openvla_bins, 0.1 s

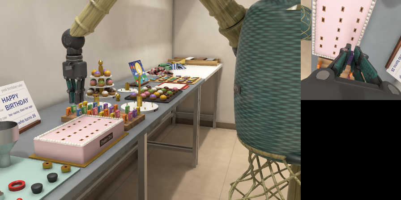R -295 -7 1222, 0 97 23, -94 -9 34, 11. Base. Camera 447, 0 -97 -23

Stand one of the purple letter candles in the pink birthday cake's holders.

128 132 129 128 128 128 0 128 128 128
